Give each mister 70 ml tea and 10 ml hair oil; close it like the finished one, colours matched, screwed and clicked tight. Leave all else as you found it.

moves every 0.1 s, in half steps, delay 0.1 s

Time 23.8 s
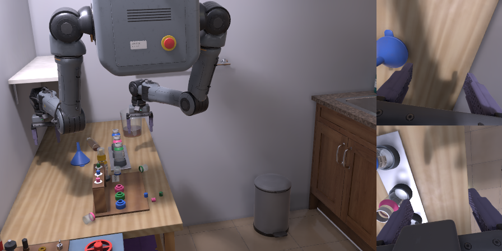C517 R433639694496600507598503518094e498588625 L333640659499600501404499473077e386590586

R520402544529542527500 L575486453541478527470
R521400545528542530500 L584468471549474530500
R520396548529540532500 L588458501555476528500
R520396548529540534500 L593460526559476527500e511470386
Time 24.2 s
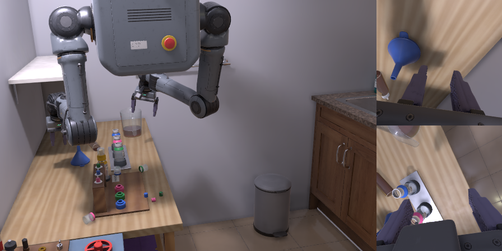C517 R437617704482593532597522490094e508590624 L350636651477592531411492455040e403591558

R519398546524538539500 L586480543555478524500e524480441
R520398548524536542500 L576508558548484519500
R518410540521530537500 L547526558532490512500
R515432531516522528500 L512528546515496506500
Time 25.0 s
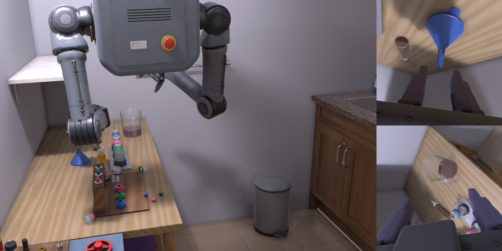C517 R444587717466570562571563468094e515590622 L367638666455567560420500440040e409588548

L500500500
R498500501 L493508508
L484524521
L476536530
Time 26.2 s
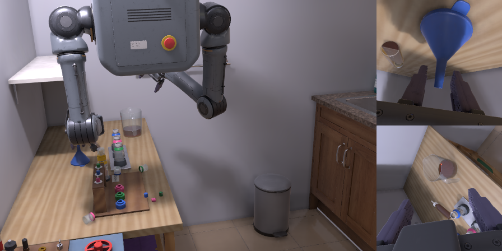C517 R443587717466570562571563468094e515590623 L360650675455567560420500440040e404591559

hold
hold
hold
L500500500500500500496
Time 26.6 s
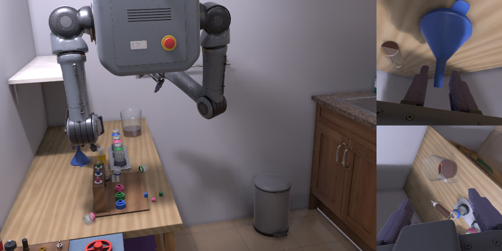C517 R443587717466570562571563468094e515590623 L360649675455567560420500440036e404591559

hold
L500500500500500500496
hold
L500500500500500500496
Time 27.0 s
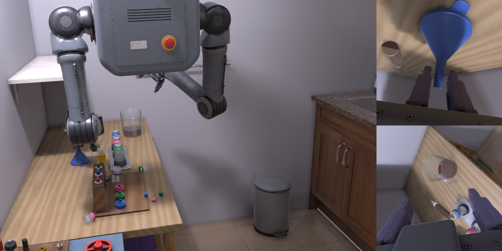C517 R443587717466570562571563468094e515590623 L359649675455567560420500440028e404591559

hold
L501500502500500500496
hold
L500500500500500500496
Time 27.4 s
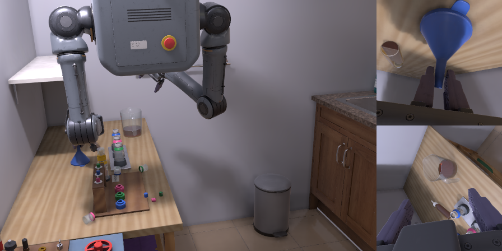C517 R443587717466570562571563468094e515590623 L360649676455567560420500440020e404591559

hold
L500500500500500500496
L500500500
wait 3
L500476500
L500454500
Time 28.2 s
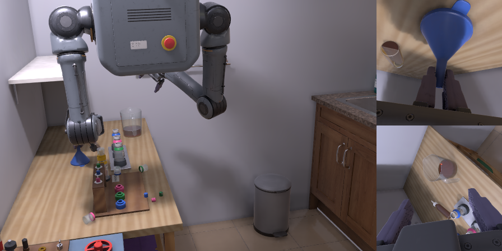C517 R443587717466570562571563468094e515590623 L360649675455567559420500440016e404591558

L500450500
L500456500
L500472500
hold
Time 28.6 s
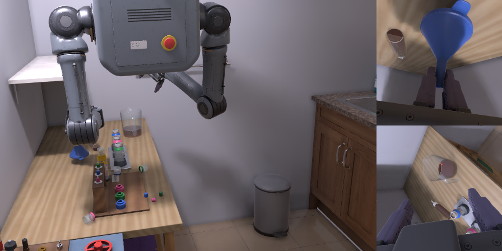C517 R443587717466570562571563468094e515590623 L360638676456567560420500440016e404591557

hold
hold
Le489500497
Le461502492
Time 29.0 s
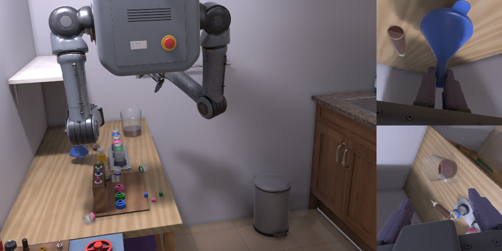C517 R443587717466570562571563468094e515590623 L360638676455567560420500440016e404591557

L500500500e433500492
Le421498494
Le420494497
Le420490501
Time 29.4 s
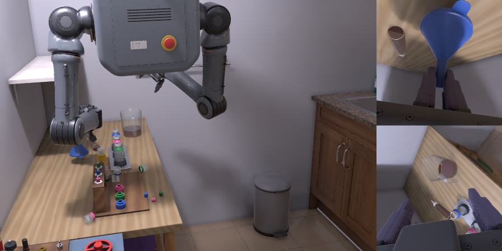C517 R443587717466570562571563468094e515590623 L360638676455567560420500440016e388590556

Le422486505
Le424484511
Le427482514
Le431480516
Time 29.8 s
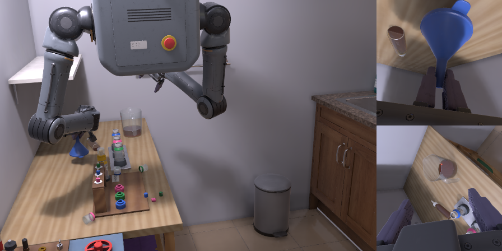C517 R443587717466570562571563468094e515590623 L360638675455567560420500440016e371587558

L500500500e456486511
Le484494504
hold
hold
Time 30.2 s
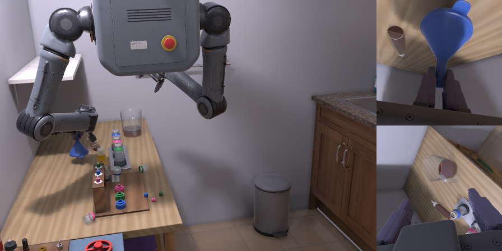C517 R443587717466570562571563468094e515590623 L360638675455567559420500440016e365585560

hold
L518480504518496495500
L540460510534492487500
L561442514552490478500
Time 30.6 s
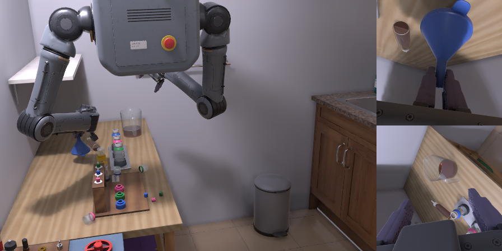C517 R443587717466570562571563468094e515590623 L364634676457561566422511438016e367585558

L574428520566490470500
L579436526570492458500
L581454534569496447500e533506488
L584470542565500440500e530510504
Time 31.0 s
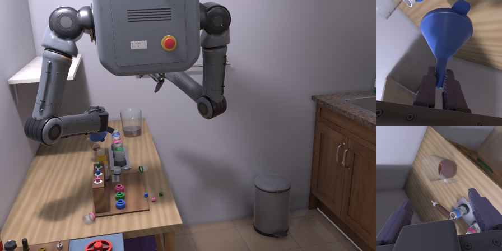C517 R443587717466571562571563468094e515590623 L379622681465537586435556449016e374587552

L583484549558506435500
L582494555552512429500
L579496559545514426500
L578498564539518423500
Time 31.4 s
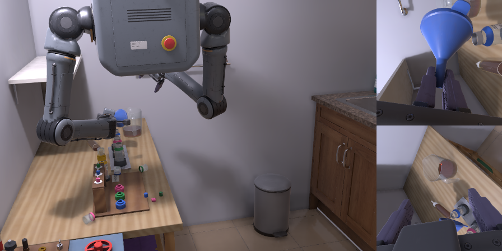C517 R443587717466570562571563468094e515590623 L399618694484508598481597488016e385590558

L575498572532522422500
L566496580518524423500
L559490584506526425500e520502572
R500500500 L552478579496524436500
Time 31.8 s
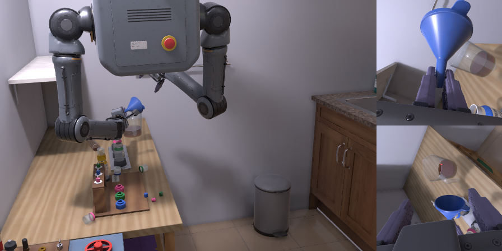C517 R444587717466570562571563468094e515590623 L415617711502496600539592502016e393592573

L544470565492518449500
L537466532493510472500
L530466504497504490500
L515480494
